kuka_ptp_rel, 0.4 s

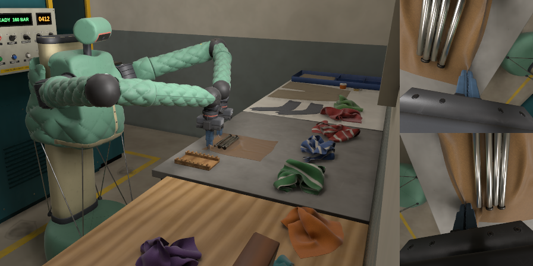R joints 104 24 -105 103 -80 78 158, 731 36 813, 0 0 -100, 99 14 0, 2. L joints 115 46 -119 115 101 -74 -14, 697 194 813, 0 0 -100, -98 -21 0, 2. Torso joints 458. Base. Camera 1479 -1346 1393, -47 82 -32, 86 51 2

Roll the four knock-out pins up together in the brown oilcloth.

R: PTP_REL {A1 -0.07, A2 -0.01, A3 -0.04, A4 -0.04, A5 -0.06, A6 -0.05, A7 -0.02}
R: GRIP(3.2)
L: PTP_REL {A1 0.00, A2 0.02, A3 0.10, A4 -0.04, A5 0.05, A6 -0.10, A7 -0.04}
L: GRIP(0.0)
